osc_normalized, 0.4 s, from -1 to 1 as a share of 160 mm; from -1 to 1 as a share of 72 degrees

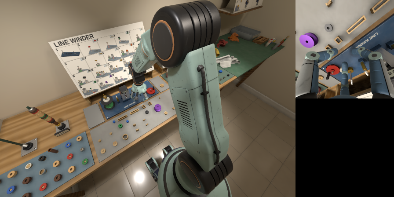R 439 -20 83, 0 -1 -100, 94 35 0, 41, tips 0 -28 145, 24 14 146, -25 15 145. Base. Camera 37 171 669, 50 -32 -80, -53 -85 0

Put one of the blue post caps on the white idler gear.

[-0.282, 0.571, -0.080, -0.002, -0.004, -0.167, 0.52, 0.000, 0.010, 0.003, -0.007, -0.004, 0.001, 0.010, -0.006, 0.001, 0.000, 0.000, 0.000]
